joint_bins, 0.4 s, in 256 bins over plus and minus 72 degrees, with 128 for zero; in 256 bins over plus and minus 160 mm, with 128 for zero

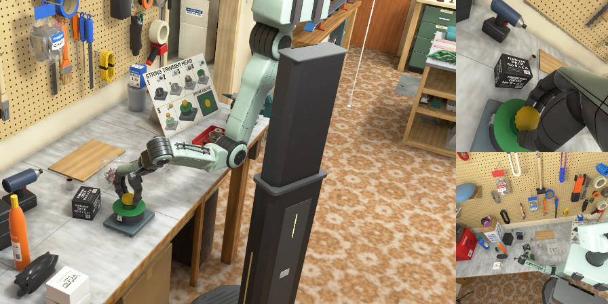R joints -99 15 101 -40 -110 73, 126 498 109, 0 0 -100, 99 17 0, 42, tips 19 24 149, 31 85 149, 9 86 150, -14 51 68. Torso joints 840. Base. Camera -1136 1157 1128, 66 -56 -50, -60 -80 10

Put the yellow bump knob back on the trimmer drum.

135 115 146 146 155 82 111 128 124 128 128 132 128 128 132 128 128 128 128 128 128 128 128
